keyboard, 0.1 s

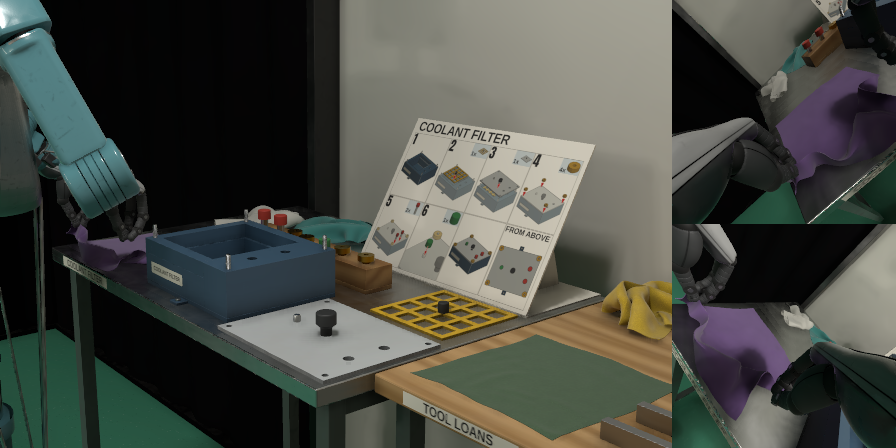R -391 440 1707, -1 100 0, 62 0 79, 0, tips 14 42 124, 21 52 126, 4 51 125. L -524 456 1869, 0 100 0, -79 0 -61, 0, tips 19 -44 123, 22 -56 126, 4 -47 122. Base. Camera 511, 0 24 97, 100 0 0

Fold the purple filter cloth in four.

R> d1 w1 z2 middle 0 1 0 L> d1 f8 thumb 0 1 1 index 0 -1 1
